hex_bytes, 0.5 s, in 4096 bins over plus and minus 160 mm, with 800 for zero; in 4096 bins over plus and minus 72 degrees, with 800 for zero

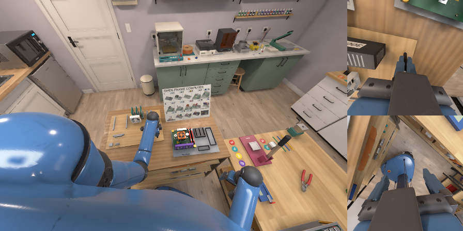R 317 748 96, 0 100 0, 82 0 -58, 94. L -132 811 445, 0 100 0, 18 0 -98, 9. Base. Head 20 52. Camera 1734, 0 79 61, 100 0 0

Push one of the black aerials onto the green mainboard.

800800800800800800000B7E7C65C6809801829FFC800800800800800
